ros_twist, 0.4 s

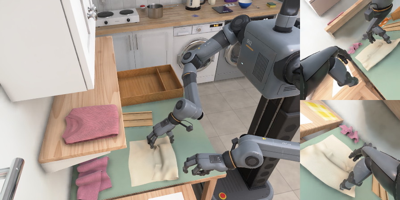R 558 82 882, 4 1 -100, 100 4 4, 86, tips 16 -4 124, 28 98 125, 6 98 125, -13 41 67. L 462 288 939, 38 -9 -92, -90 21 -39, 60, tips 17 -8 123, 27 -84 125, 6 -84 125, -13 -41 67. Base. Camera 681 720 1699, -9 -76 -64, -99 16 -5

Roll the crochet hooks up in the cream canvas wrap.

right_twist: {linear: {x: -0.029, y: 0.016, z: -0.026}, angular: {x: 0.01, y: 0.09, z: -0.04}}
right_gripper: {position: 0.086}
right_thumb: {thumb_x: 0.000, thumb_y: 0.000, thumb_z: 0.000}
right_index: {index_x: 0.000, index_y: 0.000, index_z: 0.000}
right_middle: {middle_x: 0.000, middle_y: 0.000, middle_z: 0.000}
right_ring: {ring_x: 0.000, ring_y: 0.000, ring_z: 0.000}
left_twist: {linear: {x: -0.078, y: 0.012, z: 0.006}, angular: {x: -0.01, y: -0.06, z: 0.00}}
left_gripper: {position: 0.059}
left_thumb: {thumb_x: 0.000, thumb_y: 0.000, thumb_z: 0.000}
left_index: {index_x: 0.000, index_y: 0.000, index_z: 0.000}
left_middle: {middle_x: 0.000, middle_y: 0.000, middle_z: 0.000}
left_ring: {ring_x: 0.000, ring_y: 0.000, ring_z: 0.000}
cmd_vel: {linear: {x: 0.000, y: 0.000}, angular: {z: 0.000}}
